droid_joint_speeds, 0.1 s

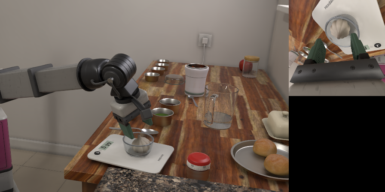R joints -27 105 146 153 20 -96 25, 660 430 105, -3 36 -93, 8 -93 -36, 59. Camera 1355 -30 482, -78 54 -32, 56 83 4

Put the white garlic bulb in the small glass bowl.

[0.05, 0.12, 0.007, 0.007, 0.01, -0.13, 0.00, 0.00]
